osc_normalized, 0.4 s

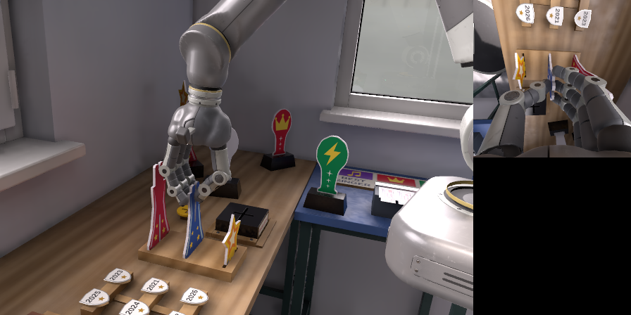R 532 142 152, 8 3 -100, 94 32 8, 0, tips 0 -12 175, 30 9 177, 0 10 177, -30 9 177. Camera 33 693 473, 56 -77 -32, -80 -60 5

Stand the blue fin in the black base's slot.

[-0.002, -0.005, 0.092, 0.000, 0.000, 0.000, 1.00, 0.000, -0.013, 0.014, 0.000, 0.006, 0.006, 0.000, 0.005, 0.007, 0.000, 0.006, 0.006]
